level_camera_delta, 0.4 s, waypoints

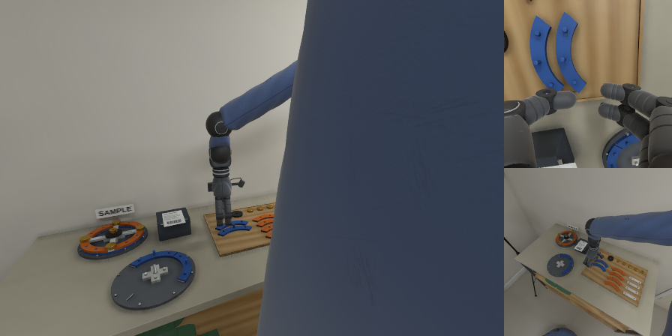R -112 415 773, 0 100 -1, 18 -1 -98, 30, tips 0 -27 158, 15 25 160, -15 25 161. Base. Camera 491, 0 26 97, 100 1 0

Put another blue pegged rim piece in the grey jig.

R524528546501464500501t500500500i500499500m500500500 B500501500
